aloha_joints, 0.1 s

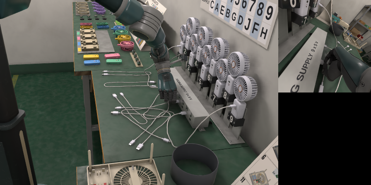R joints 30 54 -66 54 -124 90 -9, 314 -541 812, -5 -20 -98, -94 -31 11, 0, tips 15 41 106, 19 54 108, 7 44 68, -10 41 61, -21 40 55. Torso joints 878. Base. Camera -738 -602 1470, 85 17 -51, 22 -97 4
[0.531, 0.935, -1.145, 0.951, -2.170, 1.573, -0.165, 0.00, 0.015, 0.041, 0.106, 0.019, 0.054, 0.108, 0.007, 0.044, 0.068, -0.010, 0.041, 0.061, -0.021, 0.040, 0.055, 0.878, 0.000, 0.000, 0.000]

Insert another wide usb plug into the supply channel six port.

[0.529, 0.937, -1.143, 0.956, -2.170, 1.574, -0.162, 0.00, 0.019, 0.051, 0.099, 0.022, 0.042, 0.101, 0.006, 0.044, 0.068, -0.011, 0.041, 0.060, -0.021, 0.040, 0.054, 0.878, 0.000, 0.000, 0.000]
